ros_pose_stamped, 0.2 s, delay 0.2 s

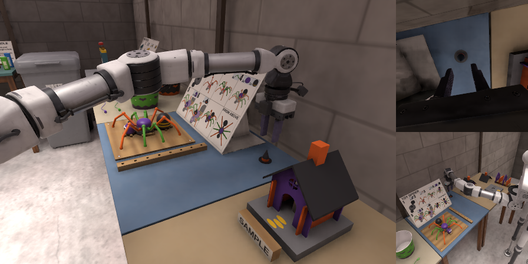R 903 -141 96, 1 0 -100, -26 -97 0, 38. Base. Camera 315 -437 414, 62 64 -45, 72 -69 1
pose: {position: {x: 0.9028, y: -0.1413, z: 0.0956}, orientation: {x: 0.992, y: -0.130, z: 0.004, w: 0.001}}
gripper: {position: 0.0378}
base: {forward: 0.0000, left: 0.0000, turn_left: 0.000}

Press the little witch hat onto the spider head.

pose: {position: {x: 0.9058, y: -0.1378, z: 0.0440}, orientation: {x: 0.992, y: -0.127, z: -0.001, w: -0.001}}
base: {forward: 0.0000, left: 0.0002, turn_left: 0.000}
